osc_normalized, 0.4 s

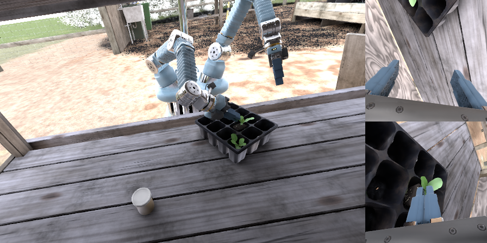R 646 104 516, 1 80 -60, 34 56 76, 4. L 565 307 614, 70 -5 -72, -61 49 -62, 94. Camera 1190 -121 931, -81 2 -59, 11 99 -12

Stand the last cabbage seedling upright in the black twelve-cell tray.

[0.001, -0.003, -0.122, 0.000, 0.000, 0.000, 0.89, 0.000, 0.000, 0.000, 0.000, 0.000, 0.000, -1.00]
